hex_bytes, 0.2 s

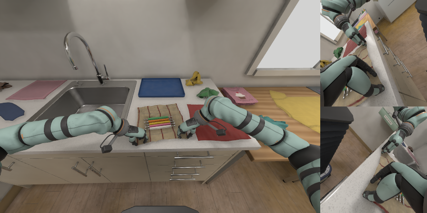R 112 441 267, 0 100 -1, -100 0 -3, 13, tips 13 21 104, 13 57 105, 5 36 62. L -88 441 237, 0 100 0, -96 0 -28, 13, tips 13 -21 104, 13 -58 105, 5 -36 62. Base. Head 0 35. Camera 1363, 0 68 73, 100 0 0

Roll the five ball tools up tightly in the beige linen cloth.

801814802800800800FFF80E8B17C681B75B7C68017FE7DE7FB7F3804800800800FFF80975D7CC81B89C7CC8018017E1800800800800800
